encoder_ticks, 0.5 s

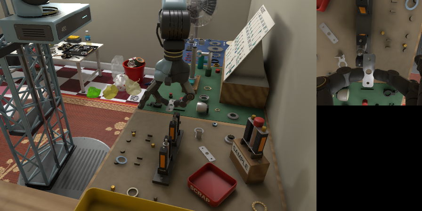R joints -30 75 -68 116 84 64 105, 596 -200 905, -1 0 -100, -99 13 1, 16, tips 0 -22 158, 30 101 173, 0 18 160, -30 101 173. Torso joints 621. Base. Camera 634 -916 1359, -10 84 -54, 99 12 0
1708,2897,1271,3373,3009,2778,3248,16,0,-22,158,30,101,173,0,18,160,-30,101,173,621,0,0,2048

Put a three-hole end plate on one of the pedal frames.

1750,2915,1276,3333,3017,2777,3251,1,0,-18,157,30,101,173,0,12,158,-30,100,174,620,0,0,2048
